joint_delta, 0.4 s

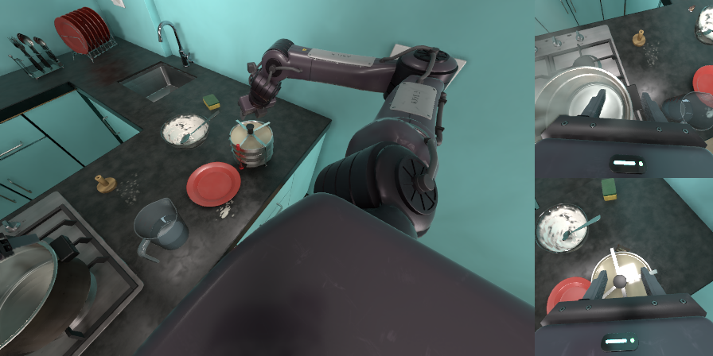R joints 121 91 -125 105 -58 -23 -56, 513 -518 1088, 51 -25 -82, -44 -90 0, 60. L joints 117 48 -123 107 -45 -7 -54, 598 165 1125, 53 -22 -82, -38 -93 0, 64. Torso joints 848. Base. Head -53 55. Camera 99 -59 1549, 34 -46 -82, -80 -60 0

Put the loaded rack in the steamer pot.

R448479472499581485500500 B500500500
